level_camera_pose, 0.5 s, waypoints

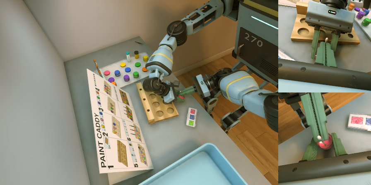R 177 663 443, 76 65 6, 7 1 -100, 35. L 177 625 443, -89 44 -8, -9 0 100, 1. Base. Camera 683, -7 80 59, 100 8 0
R544666361576565506507501400035 L544656361411544492491500600001 B500500500

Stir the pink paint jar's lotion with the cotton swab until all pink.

R544666361576565506507501400031 L546656363411544492492500600000
